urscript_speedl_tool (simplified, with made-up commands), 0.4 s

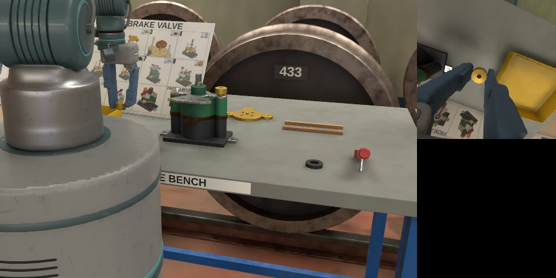R -230 307 1133, 1 100 -1, -98 1 22, 28. Camera 1251, 0 33 94, 100 -1 0

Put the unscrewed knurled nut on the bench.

speedl(in_tool([0.004, 0.017, 0.150, -0.01, -0.01, 0.05]), a=5)
rq_move(209)
